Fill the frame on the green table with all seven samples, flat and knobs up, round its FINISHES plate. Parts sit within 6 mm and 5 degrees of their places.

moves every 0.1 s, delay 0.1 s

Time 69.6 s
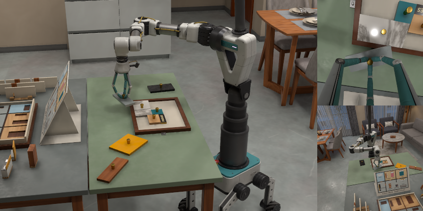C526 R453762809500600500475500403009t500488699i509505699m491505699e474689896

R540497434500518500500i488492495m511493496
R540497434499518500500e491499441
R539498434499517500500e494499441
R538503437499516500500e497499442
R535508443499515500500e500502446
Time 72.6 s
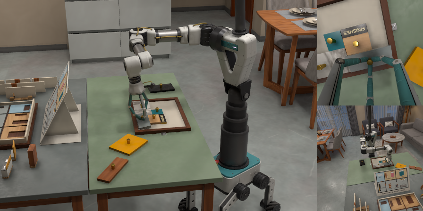C526 R476771769516599501443510418009t500488699i509505699m491505699e471694861

R501501500499500505500
R504502500498500510500
R507503501498500514500
R508503501498500515500
R506503501499500512500t500509497m510493496
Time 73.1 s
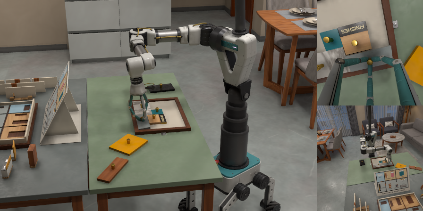C526 R476773769506600499443503418009t500488699i509505699m491505699e471694862

R504501500499500507500
hold
hold
hold
hold
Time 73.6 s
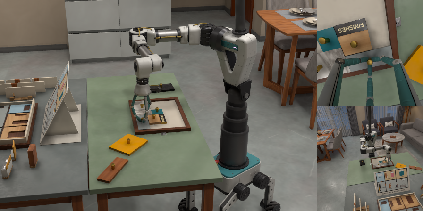C526 R476774769498600498443497418012t500486699i510505700m490505699e471694862

R501499499t500504499i494496498m505497498
Rt500499500i500500501m501500500
Ri501501500m499500500
Rt500499500i501501500m499501500
Rt500499500i502501500m498501500
Rt500498500i502501500m498502500
Rt500491500i509505500m492505500
Rt500491500i509506500m491505500
Rt500494500m493504500
hold
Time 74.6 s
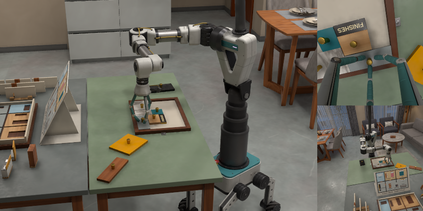C526 R476774769498600498443497418034t500476699i520511700m480511699e471694862

R501495500e500496501
R501489500e500493501
R501479500e500488502
R502470500
R502464500
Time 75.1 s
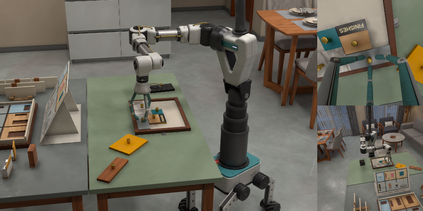C526 R476769769498600498443497418035t500476699i521512700m479512699e471691862

R502464500
R502471501
R501481500
hold
hold
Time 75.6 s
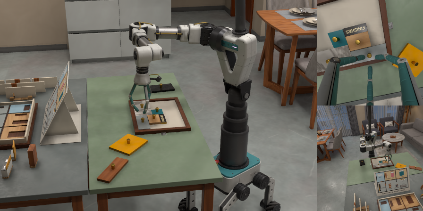C526 R477759769498600498443497418035t500476699i521512700m479512699e471687863

hold
hold
B501502500
B503507499
B505515497
B508524495
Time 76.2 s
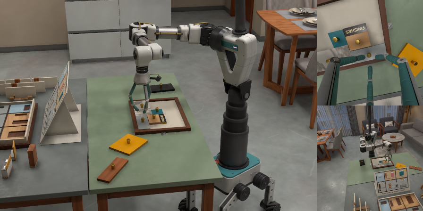C526 R476759768498600497442497418035t500476699i521512700m479512699e472686860

B511533493
B514540491
B516546489
B518551488
B520556488
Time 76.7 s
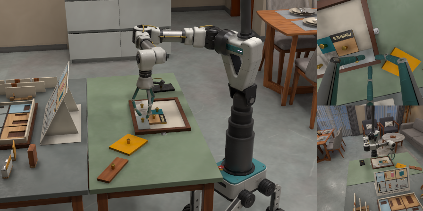C526 R482759751498600498440497420035t500476699i521512700m479512699e481686841

B522560487
B523563486
B524565485
B524566485
B525567485
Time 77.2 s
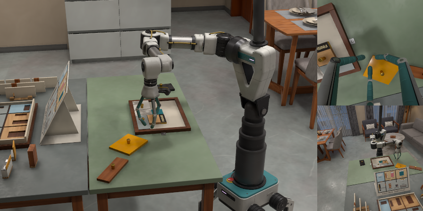C526 R488759725498600498436497423035t500476699i521512700m479512699e492686815

B525567486
B523566486
B521562486
B520557487
R500501503 B519552488
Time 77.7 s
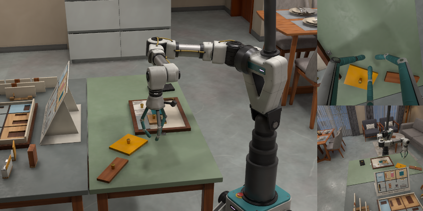C526 R494759695497600498432497427035t500476699i521512700m479512699e502685786

B517546490
B515540491
B512533493
B509526494
B506519496
